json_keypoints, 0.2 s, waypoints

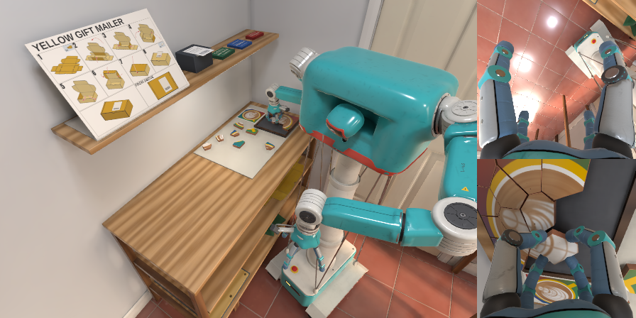R -185 -606 874, -18 -6 -98, 85 -51 -13, 38, tips 0 -25 122, 25 0 122, 0 26 123, -25 0 122. L 462 139 1042, 0 0 -100, 0 -100 0, 126, tips 0 73 123, 73 0 123, 0 -73 123, -73 0 123. Base. Camera 851 364 1797, -45 -60 -66, -77 63 -5
{"right": {"points": [-163.4, -599.2, 991.7, -209.4, -591.2, 877.5, -160.2, -620.4, 870.1], "thumb": [0.0, -25.5, 122.3], "index": [24.8, 0.0, 122.4], "middle": [0.0, 25.6, 122.7], "ring": [-25.1, 0.0, 122.4]}, "left": {"points": [461.8, 139.3, 1162.3, 461.7, 66.2, 1042.3, 461.6, 212.3, 1042.3], "thumb": [0.0, 72.7, 123.1], "index": [72.8, 0.0, 123.1], "middle": [0.0, -72.8, 123.1], "ring": [-72.8, 0.0, 123.1]}, "base": [0.0, 0.0, 0.000]}

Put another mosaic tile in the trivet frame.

{"right": {"points": [-163.2, -599.5, 992.1, -202.9, -595.3, 876.9, -166.4, -617.2, 871.5], "thumb": [0.0, -11.0, 116.1], "index": [3.1, 0.0, 112.3], "middle": [0.0, 1.8, 112.3], "ring": [-3.7, 0.0, 113.0]}, "left": {"points": [461.7, 139.3, 1162.4, 461.7, 66.3, 1042.4, 461.6, 212.4, 1042.4]}}
